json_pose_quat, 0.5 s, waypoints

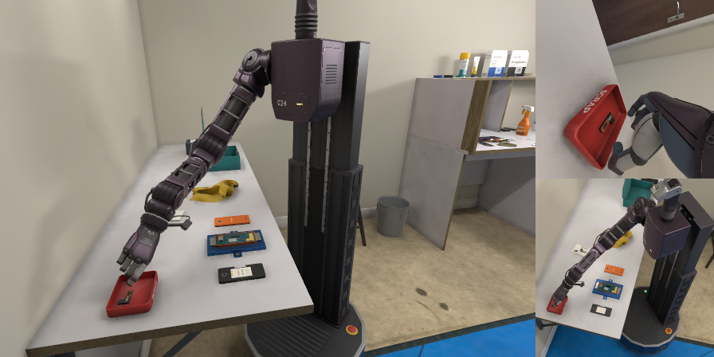R 618 -98 811, 42 -38 -82, 65 76 -1, 30, tips 13 10 91, 13 69 92, 6 36 62, -8 34 55, -18 33 50. Base. Camera 858 508 1257, -73 -59 -34, -63 78 -1
{"arm": {"position": [0.618, -0.098, 0.811], "rotation": [0.277, 0.327, 0.897, -0.109], "gripper": 0.030, "thumb": [0.013, 0.010, 0.091], "index": [0.013, 0.069, 0.092], "middle": [0.006, 0.036, 0.062], "ring": [-0.008, 0.034, 0.055], "little": [-0.018, 0.033, 0.050]}, "base": [0.000, 0.000, 0.000]}

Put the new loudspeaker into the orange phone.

{"arm": {"position": [0.541, -0.191, 0.830], "rotation": [0.226, 0.347, 0.896, -0.162], "gripper": 0.020, "thumb": [0.013, 0.016, 0.091], "index": [0.013, 0.062, 0.092]}}
